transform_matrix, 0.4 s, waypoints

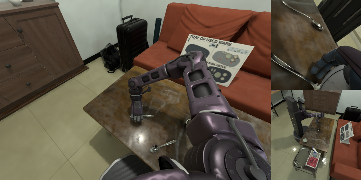R 368 -166 19, 0 0 -100, -94 33 0, 32, tips 13 17 104, 18 61 105, 3 62 105, -10 62 102, -24 64 92. Base. Head -24 49. Camera 122 -34 567, 60 -27 -75, -41 -91 0
matrix: -0.329 -0.944 0.003 0.368 -0.944 0.329 -0.003 -0.166 0.002 -0.004 -1.000 0.019; gripper: 0.032; thumb: 0.013 0.017 0.104; index: 0.018 0.061 0.105; middle: 0.003 0.062 0.105; ring: -0.010 0.062 0.102; little: -0.024 0.064 0.092
base: 0.000 0.000 0.000
head: -0.420 0.851

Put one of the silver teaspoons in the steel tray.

matrix: -0.329 -0.944 0.003 0.367 -0.944 0.329 -0.003 -0.167 0.002 -0.004 -1.000 0.009; index: 0.018 0.060 0.105; middle: 0.003 0.061 0.105; little: -0.023 0.064 0.092
